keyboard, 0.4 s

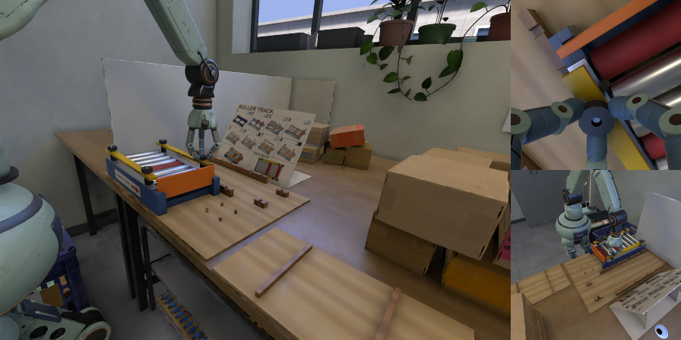R -159 230 747, 0 100 -1, -97 0 24, 24, tips 0 -19 146, 18 10 146, -17 11 146. Base. Camera 1108, 2 34 94, 100 -6 0

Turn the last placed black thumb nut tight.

> e51 x15 thumb 0 1 0 index -1 -1 -1 middle 1 -1 -1
